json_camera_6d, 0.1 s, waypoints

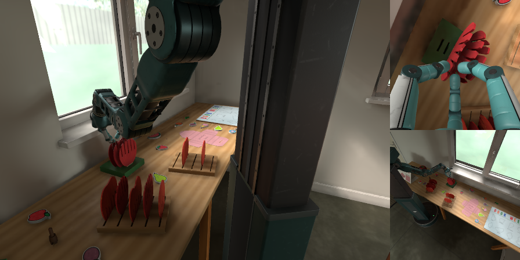R -376 37 1000, 14 73 67, 92 15 -36, 15, tips 0 -18 151, 12 7 150, -12 7 150. Base. Camera 1353, 1 -92 -38
{"arm": {"position": [-0.376, 0.037, 1.000], "rotation": [0.362, -0.665, 0.654, 0.922, 0.149, -0.359], "gripper": 0.015, "thumb": [0.000, -0.018, 0.151], "index": [0.012, 0.007, 0.150], "middle": [-0.012, 0.007, 0.150]}, "base": [0.000, 0.000, 0.000]}

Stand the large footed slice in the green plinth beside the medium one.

{"arm": {"position": [-0.375, 0.012, 0.990], "rotation": [0.359, -0.666, 0.654, 0.921, 0.140, -0.364], "gripper": 0.026, "thumb": [0.000, -0.022, 0.152], "index": [0.019, 0.011, 0.152], "middle": [-0.019, 0.010, 0.151]}, "base": [0.000, 0.000, 0.000]}
